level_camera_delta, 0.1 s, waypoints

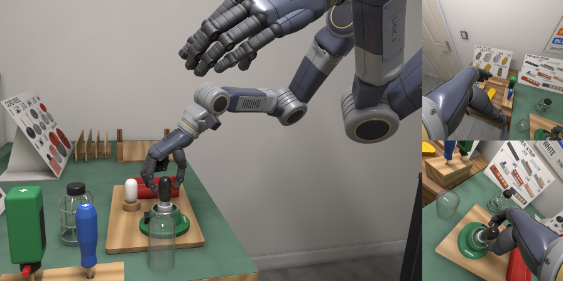R -97 301 765, 0 100 0, -95 0 -31, 37, tips 15 21 124, 24 73 126, 6 73 125, -10 40 66, -21 39 59. L 12 -1 459, -52 78 35, 63 7 77, 96, tips 15 12 123, 21 -106 124, 4 -106 125, -13 -107 122, -28 -104 102. Base. Camera 423, 1 23 97, 100 -5 0

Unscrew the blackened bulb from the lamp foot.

R500501500501531500499t500500500m500500500r500500500l500500499 L500500500500500500500 B500500500
